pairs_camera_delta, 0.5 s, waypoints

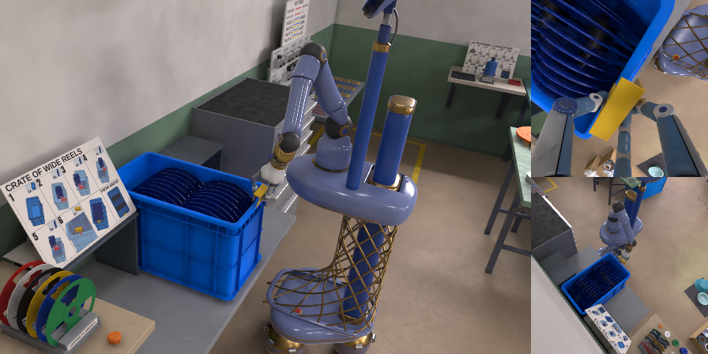R -15 68 1757, -38 74 55, 84 52 -12, 20, tips 0 -26 146, 5 13 141, -5 13 140. Base. Camera 1293, 10 -88 -47

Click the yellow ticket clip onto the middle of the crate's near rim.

position x=-9 y=+14 z=+9 rotation rx=+0.6 ry=+0.0 rz=+0.6 grip=+5 thumb thumb_x=+0 thumb_y=+40 thumb_z=-25 index index_x=-26 index_y=-24 index_z=-28 middle middle_x=+25 middle_y=-25 middle_z=-27 | base forward=+0 left=+0 turn_left=+0.0
